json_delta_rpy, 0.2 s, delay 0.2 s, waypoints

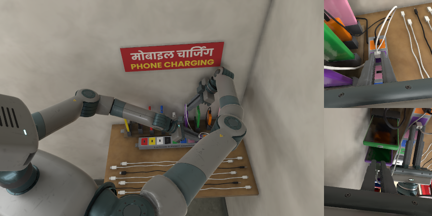R 755 -161 1035, -16 54 -83, -93 -37 -6, 11. L 678 -234 905, 35 -65 -67, -90 -44 -4, 15. Base. Camera -13 -384 1962, 59 29 -76, 38 -92 -6

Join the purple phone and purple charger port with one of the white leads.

{"right": {"position": {"x": -0.8, "y": 0.5, "z": -0.3}, "grip": 0.22}, "left": {"position": {"x": -0.3, "y": -0.2, "z": 0.6}, "rotation": {"roll": -0.3, "pitch": -0.4, "yaw": 0.5}, "grip": 0.25}, "base": {"forward": -0.1, "left": -0.1, "turn_left": 0.0}}
